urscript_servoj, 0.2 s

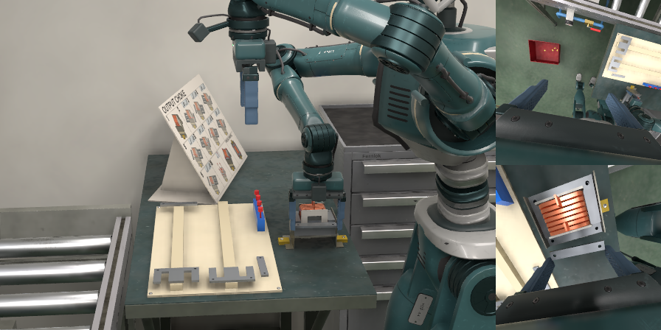R joints 82 37 -119 134 -119 75 16, 256 -141 69, 0 -7 -100, -100 6 -1, 95. L joints 135 46 -111 96 -59 100 -133, 430 234 442, 0 0 -100, 0 -100 0, 110. Torso joints 482. Base. Camera 515 1585 788, -6 -95 -31, -100 6 -1
servoj([1.4234, 0.6539, -2.0818, 2.3331, -2.0801, 1.3081, 0.2814]) # right
rq_move(35) # right
servoj([2.3547, 0.7987, -1.9335, 1.6724, -1.0231, 1.7421, -2.3184]) # left
rq_move(0) # left
set_torso([0.482])
set_base([0.000, 0.000, 0.0000])

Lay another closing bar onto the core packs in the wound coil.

servoj([1.4175, 0.6601, -2.0890, 2.3388, -2.0910, 1.3074, 0.2843]) # right
rq_move(58) # right
